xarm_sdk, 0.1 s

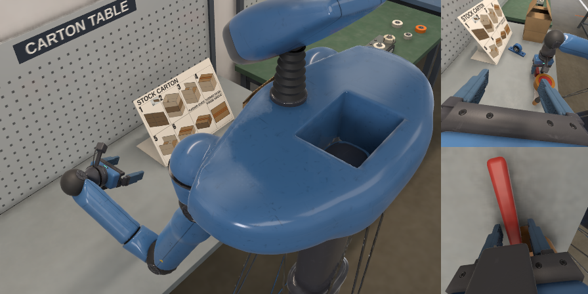R 412 -143 29, 0 0 -100, -98 -20 0, 50. L 522 124 311, 15 -85 -50, -99 -12 -8, 94. Base. Camera -404 670 1348, 50 -53 -68, -74 -67 -2
right.set_servo_cartesian([411.6, -143.2, 29.1, 179.8, 0.0, -78.4])
right.set_gripper_position(451)
left.set_servo_cartesian([522.2, 124.1, 311.0, -170.7, -59.4, -91.0])
left.set_gripper_position(850)
base.move(0.0, 0.0, 0.0)

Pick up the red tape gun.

right.set_servo_cartesian([411.7, -143.2, 17.8, 180.0, 0.0, -78.4])
left.set_servo_cartesian([523.1, 124.2, 310.5, -170.8, -59.4, -90.9])
base.move(0.1, 0.2, 0.0)
